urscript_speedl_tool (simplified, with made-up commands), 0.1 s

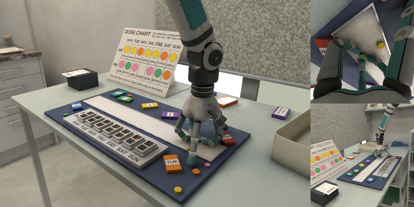R 123 369 571, 0 100 0, -80 0 61, 25, tips 0 -20 132, 113 -37 129, 12 17 132, -12 17 132, -109 -35 132. Base. Camera 383, 0 40 92, 100 1 0

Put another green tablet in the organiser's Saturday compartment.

speedl(in_tool([0.000, 0.000, 0.000, 0.00, 0.00, 0.00]), a=5)
rq_move(227)
set_thumb([0.000, 0.014, 0.004])
set_index([0.000, 0.000, 0.000])
set_middle([-0.004, -0.012, 0.004])
set_ring([0.009, -0.008, 0.004])
set_little([0.000, 0.000, 0.000])
set_base([0.000, 0.000, 0.00])
